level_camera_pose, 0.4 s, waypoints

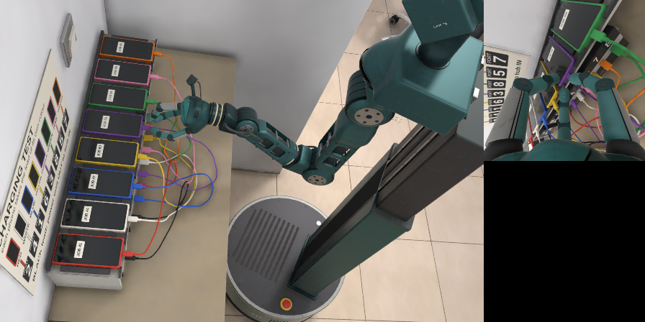R -55 1063 679, -87 49 2, 49 87 -9, 21, tips 0 -18 153, 16 9 152, -16 9 152. Base. Camera 1228, 15 87 47, 99 -17 0
R486766420413549502549587491021t500500500i500500500m500500500 B500500500

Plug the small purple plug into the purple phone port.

R487765419413549501549587492020i499499499m501500500
